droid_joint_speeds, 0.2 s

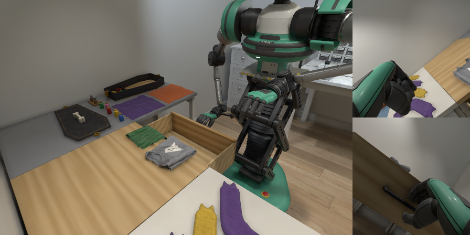R joints -22 38 -47 79 -120 -65 153, 257 -222 665, 77 7 -64, 64 6 77, 35, tips 15 22 125, 21 72 126, 4 71 125, -13 72 122, -28 74 109. L joints 91 58 -122 134 -16 -66 108, 469 117 965, 57 -10 -82, -80 14 -58, 0, tips 21 -44 80, 17 -47 124, 6 -44 74, -10 -40 66, -23 -38 60. Torso joints 304. Base. Camera 1037 405 1330, -58 -64 -50, -72 69 -5

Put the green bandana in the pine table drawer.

[-0.10, 0.06, 0.00, 0.09, 0.01, -0.06, -0.03, 0.62, 0.000, 0.000, 0.000, 0.000, 0.000, 0.000, 0.000, 0.000, 0.000, 0.000, 0.000, 0.000, 0.000, 0.000, 0.000, 0.00, 0.00, 0.00, 0.00, 0.00, 0.00, 0.00, 1.00, 0.000, 0.000, 0.000, 0.000, 0.000, 0.000, 0.000, 0.000, 0.000, 0.000, 0.000, 0.000, 0.000, 0.000, 0.000, 0.000, 0.000, 0.000, 0.00]
